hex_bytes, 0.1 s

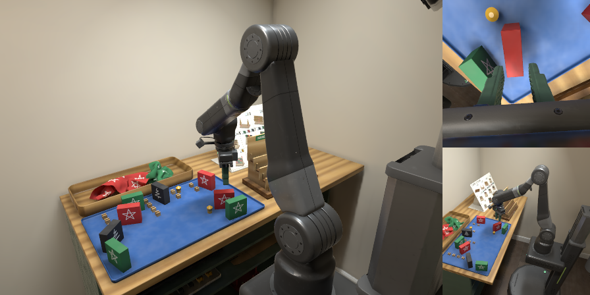R 4 495 944, 1 100 1, -8 -1 100, 31. Base. Camera 618, -1 36 93, 100 2 0

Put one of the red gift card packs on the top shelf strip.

8147F38187FF803810B6F800800800
